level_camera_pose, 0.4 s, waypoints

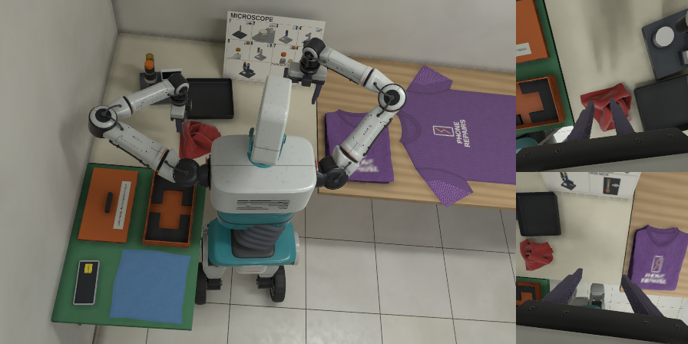R 311 1474 1113, 0 100 -2, 100 0 -9, 92. L -135 1654 1082, 0 100 0, 7 0 100, 36. Base. Camera 1789, 9 88 47, 99 -10 0
R578868528500600498600500491092 L466913521500600500507500600036 B500500500

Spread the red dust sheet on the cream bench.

R559884531498600496596501472036 L467918516500600500554500584036
